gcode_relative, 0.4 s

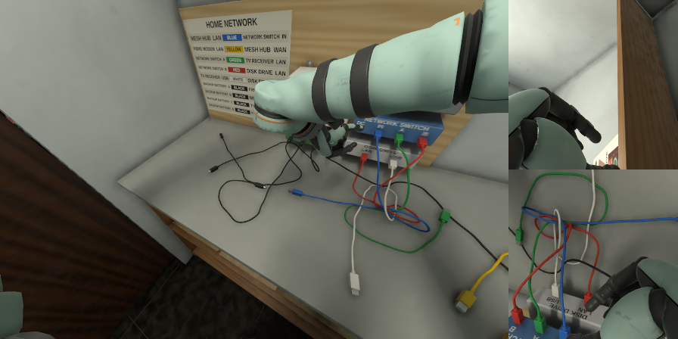R 594 -77 190, 55 -84 -3, -4 1 -100, 16, tips 13 20 105, 13 60 105, 5 37 62. L 536 171 620, 96 -26 12, 28 79 -54, 15, tips 13 -20 104, 13 -59 105, 5 -36 62. Base. Head 17 27. Camera 245 28 415, 67 25 -70, 27 -96 -9

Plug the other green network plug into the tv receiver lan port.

T1 G91 G1 X0.4 Y-1.2 Z-0.5 A0.0 B0.0 C0.0 S15.7
T2 G91 G1 X-0.2 Y-1.8 Z0.2
M100 (base) 0.0 6.8 -1.1
